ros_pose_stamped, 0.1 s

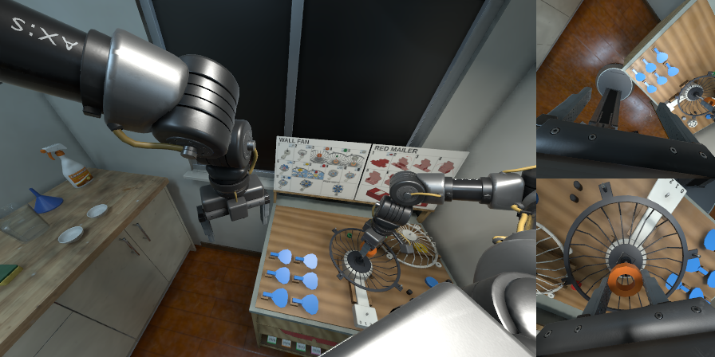R 317 -503 1029, 0 0 -100, -22 98 0, 51. L 382 -61 1302, 0 0 -100, 0 -100 0, 110. Base. Head -22 39. Camera 129 -32 1639, 72 -29 -63, -37 -93 0
right_pose: {position: {x: 0.3173, y: -0.5033, z: 1.0288}, orientation: {x: 0.109, y: -0.994, z: 0.001, w: 0.001}}
right_gripper: {position: 0.0507}
left_pose: {position: {x: 0.3815, y: -0.0612, z: 1.3024}, orientation: {x: -1.000, y: 0.000, z: 0.000, w: 0.000}}
left_gripper: {position: 0.1100}
base: {forward: 0.0000, left: 0.0000, turn_left: 0.000}
head: {pan: -0.381, tilt: 0.680}

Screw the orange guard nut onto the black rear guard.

right_pose: {position: {x: 0.3187, y: -0.5030, z: 1.0195}, orientation: {x: 0.108, y: -0.994, z: 0.001, w: 0.001}}
right_gripper: {position: 0.0408}
left_pose: {position: {x: 0.3818, y: -0.0612, z: 1.3023}, orientation: {x: -1.000, y: 0.000, z: 0.000, w: 0.000}}
